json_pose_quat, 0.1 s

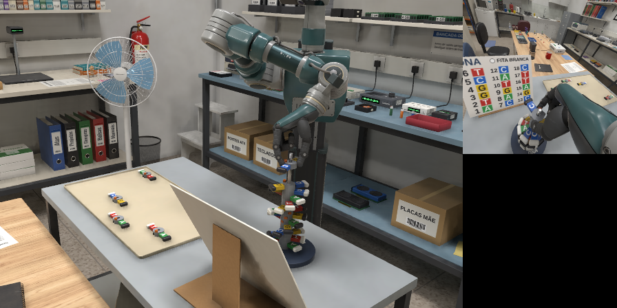R 573 4 1091, 41 11 -91, 25 -97 0, 13, tips 15 27 124, 15 67 125, 7 44 65, -10 42 59, -22 41 53. Base. Camera 1581 106 1457, -92 -22 -33, -24 97 2
{"arm": {"position": [0.573, 0.004, 1.091], "rotation": [0.028, -0.968, -0.123, -0.216], "gripper": 0.013, "thumb": [0.015, 0.027, 0.124], "index": [0.015, 0.067, 0.125], "middle": [0.007, 0.044, 0.065], "ring": [-0.010, 0.042, 0.059], "little": [-0.022, 0.041, 0.053]}, "base": [0.000, 0.000, 0.000]}

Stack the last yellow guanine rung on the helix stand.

{"arm": {"position": [0.574, 0.005, 1.066], "rotation": [0.026, -0.969, -0.116, -0.217], "gripper": 0.000, "thumb": [0.015, 0.032, 0.123], "index": [0.016, 0.061, 0.124], "middle": [0.007, 0.044, 0.066], "ring": [-0.010, 0.042, 0.058], "little": [-0.021, 0.041, 0.053]}}
